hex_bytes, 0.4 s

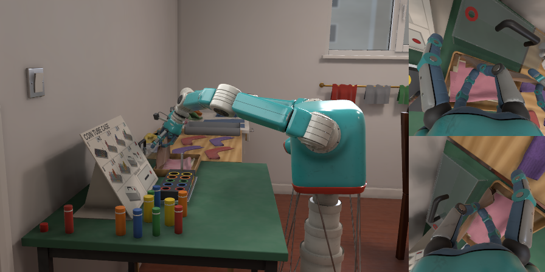R -170 349 1830, -46 89 4, 83 45 -33, 0, tips 0 -1 122, 75 0 122, 0 11 121, -75 0 122. L -172 351 1635, -49 86 16, -75 -51 42, 0, tips 0 9 123, 75 0 122, 0 -3 121, -75 0 122. Base. Camera 481, 0 19 98, 100 -1 0

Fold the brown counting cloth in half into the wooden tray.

806821844800800800FFF8008008008008008008008008008008008007FB7E18387F7810808FFF800800800800800800800800800800800800800800800
